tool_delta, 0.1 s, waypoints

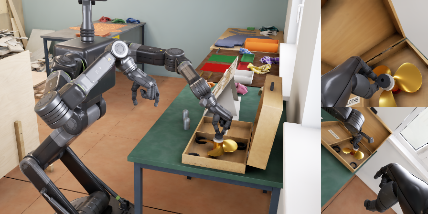R -47 474 1275, 0 100 0, 99 0 -11, 41, tips 15 8 124, 15 85 126, 6 43 74, -10 40 66, -21 39 60. L 276 662 1410, 0 100 0, -99 0 16, 0, tips 13 -37 122, 19 -46 124, 7 -45 63, -10 -42 56, -22 -42 51. Base. Camera 1556, 1 36 93, 100 -2 0

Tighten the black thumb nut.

R499500500500500500501t499499500i500500500m500500500r500500500l500500500 L502502495500500501500t503492498i501508496m500500500r499498499l501502501 B499499500
